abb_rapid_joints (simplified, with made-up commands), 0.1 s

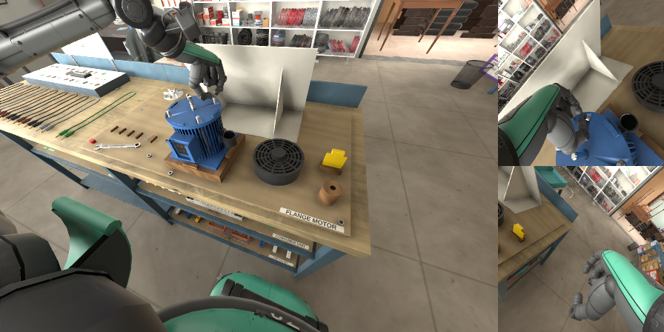R joints 124 95 -77 128 97 -88 25, 382 -328 276, 1 0 -100, 99 17 1, 24, tips 16 20 106, 17 74 107, 7 43 74, -10 40 66, -21 39 60. L joints 126 79 -101 118 87 -68 26, 491 278 193, -1 0 -100, -96 27 1, 2, tips 17 -34 106, 18 -59 108, 7 -44 67, -10 -41 60, -21 -40 54. Torso joints 227. Base. Head 21 43. Camera 138 30 412, 58 26 -77, 36 -93 -5
T_ROB_R: MoveAbsJ [124.0,95.1,-77.1,128.0,96.8,-87.5,25.1], v10, fine, tool0;
T_ROB_R: g_MoveTo 23.9;
T_ROB_R: Set_thumb [16.2,19.8,106.0];
T_ROB_R: Set_index [16.6,74.1,107.3];
T_ROB_R: Set_middle [6.6,43.3,74.2];
T_ROB_R: Set_ring [-10.2,40.0,66.2];
T_ROB_R: Set_little [-21.5,38.8,59.7];
T_ROB_L: MoveAbsJ [125.7,78.6,-101.2,117.7,86.7,-68.1,25.8], v10, fine, tool0;
T_ROB_L: g_MoveTo 2.5;
T_ROB_L: Set_thumb [17.2,-33.9,106.5];
T_ROB_L: Set_index [18.2,-58.5,108.0];
T_ROB_L: Set_middle [6.7,-44.2,66.9];
T_ROB_L: Set_ring [-9.8,-41.3,60.0];
T_ROB_L: Set_little [-21.1,-40.2,54.4];
Set_torso [227.1];
Set_base [0.0,0.0,0.0];
Set_head [21.2,42.9];

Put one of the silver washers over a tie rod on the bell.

T_ROB_R: g_MoveTo 23.8;
T_ROB_R: Set_thumb [16.1,19.6,106.0];
T_ROB_R: Set_index [15.8,74.5,107.7];
T_ROB_R: Set_middle [6.6,42.9,73.8];
T_ROB_R: Set_ring [-10.3,39.9,65.6];
T_ROB_R: Set_little [-21.4,38.7,59.1];
T_ROB_L: MoveAbsJ [125.5,78.7,-101.4,117.8,86.5,-67.8,25.7], v10, fine, tool0;
T_ROB_L: g_MoveTo 0.0;
T_ROB_L: Set_thumb [17.1,-36.2,105.3];
T_ROB_L: Set_index [18.5,-55.9,106.8];
T_ROB_L: Set_middle [6.7,-44.2,67.1];
T_ROB_L: Set_ring [-9.8,-41.3,59.9];
T_ROB_L: Set_little [-20.7,-40.3,54.5];
Set_base [0.0,0.1,0.0];
